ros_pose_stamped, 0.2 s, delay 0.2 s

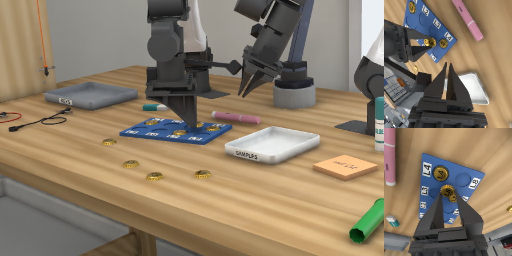R 316 17 31, 2 -4 -100, 63 78 -2, 31. L 241 92 89, 37 -32 -87, -68 55 -49, 7. Camera 1079 1058 379, -57 -78 -27, -80 60 -7
right_pose: {position: {x: 0.3157, y: 0.0172, z: 0.0311}, orientation: {x: 0.334, y: 0.942, z: -0.016, w: 0.016}}
right_gripper: {position: 0.0308}
left_pose: {position: {x: 0.2410, y: 0.0921, z: 0.0889}, orientation: {x: -0.415, y: 0.875, z: -0.229, w: 0.101}}
left_gripper: {position: 0.0073}

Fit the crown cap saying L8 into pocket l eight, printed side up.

right_pose: {position: {x: 0.3257, y: 0.0404, z: 0.0367}, orientation: {x: 0.329, y: 0.944, z: -0.016, w: 0.018}}
right_gripper: {position: 0.0288}
left_pose: {position: {x: 0.2426, y: 0.0911, z: 0.0898}, orientation: {x: -0.415, y: 0.874, z: -0.233, w: 0.104}}
left_gripper: {position: 0.0074}
